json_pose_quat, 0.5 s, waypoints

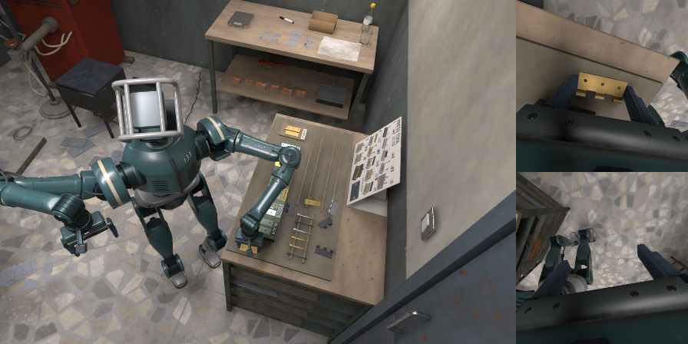R 257 -328 350, 0 0 -100, 0 -100 0, 110. L 411 157 24, 0 1 -100, -72 -70 -1, 75. Base. Camera 881 -191 1317, -48 37 -79, 56 83 5
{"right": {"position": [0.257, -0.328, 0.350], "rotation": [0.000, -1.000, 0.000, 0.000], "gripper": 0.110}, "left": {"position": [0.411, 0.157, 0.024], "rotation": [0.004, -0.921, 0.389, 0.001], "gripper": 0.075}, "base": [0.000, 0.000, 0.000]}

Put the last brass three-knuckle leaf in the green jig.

{"left": {"position": [0.404, 0.168, 0.063], "rotation": [0.004, -0.944, 0.329, 0.000], "gripper": 0.060}}
